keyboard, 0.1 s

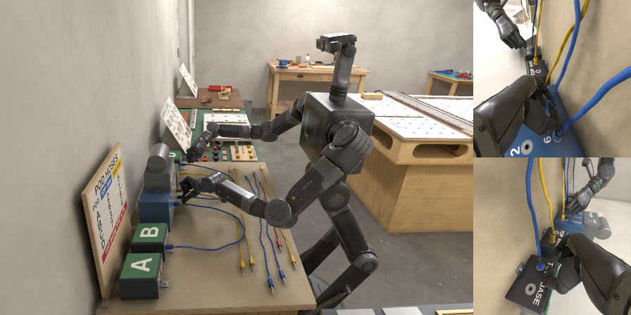R -230 717 1435, -81 57 -15, 19 1 -98, 12, tips 18 28 106, 17 66 107, 7 44 74, -10 40 66, -22 39 60. L -205 747 1127, -74 67 -6, 8 0 -100, 12, tips 18 -28 107, 18 -66 108, 7 -43 75, -10 -40 66, -22 -39 59. Base. Camera 784, 2 43 90, 100 -5 0

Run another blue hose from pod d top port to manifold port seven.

L> x1 thumb 0 -1 0 index 1 3 0
